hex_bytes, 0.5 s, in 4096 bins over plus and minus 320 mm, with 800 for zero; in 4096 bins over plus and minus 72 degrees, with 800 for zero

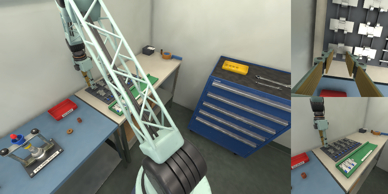R -460 655 821, 0 100 0, 82 0 -57, 41. Camera 726, 0 70 72, 100 0 0

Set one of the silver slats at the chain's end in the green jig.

8B8B297E1800800800D1D
